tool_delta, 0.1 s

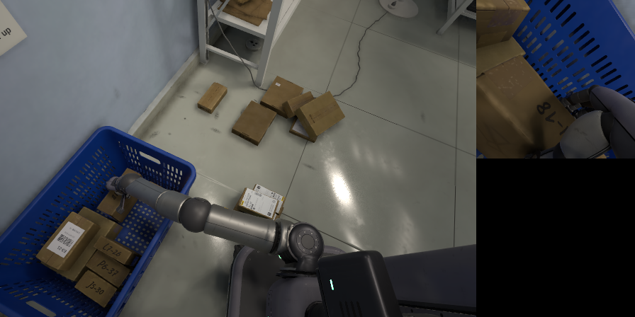R -372 963 312, -2 100 -2, -92 -1 40, 63, tips 13 3 105, 18 80 107, 4 77 106, -10 77 102. Base. Camera 1104, 9 89 45, 100 -10 0

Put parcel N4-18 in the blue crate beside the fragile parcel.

R499499518500500500485t499521499i500493501m500493499r500496500 B500500500
